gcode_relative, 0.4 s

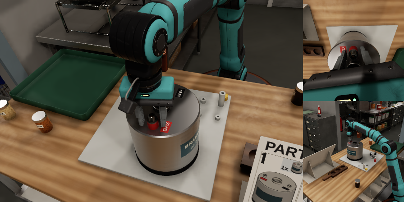R 833 46 223, 0 0 -100, 44 -90 0, 43. Base. Camera 1112 295 652, -54 -47 -70, -57 82 -11

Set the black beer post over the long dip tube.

G91 G1 X-4.1 Y-5.1 Z46.0 A0.0 B0.0 C4.2 S42.6
